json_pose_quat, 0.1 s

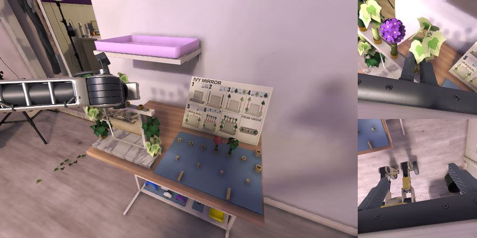R 387 -300 413, 0 0 -100, 0 -100 0, 110. L 496 373 296, 77 47 -43, 51 -86 -1, 11. Base. Head 21 35. Camera 122 32 516, 77 29 -57, 36 -93 0
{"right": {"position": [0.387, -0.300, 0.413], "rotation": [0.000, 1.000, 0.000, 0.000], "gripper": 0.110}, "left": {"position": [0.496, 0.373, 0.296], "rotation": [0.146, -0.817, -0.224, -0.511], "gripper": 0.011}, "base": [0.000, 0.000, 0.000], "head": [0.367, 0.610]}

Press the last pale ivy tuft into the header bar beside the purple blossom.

{"left": {"position": [0.496, 0.373, 0.289], "gripper": 0.007}, "head": [0.365, 0.610]}
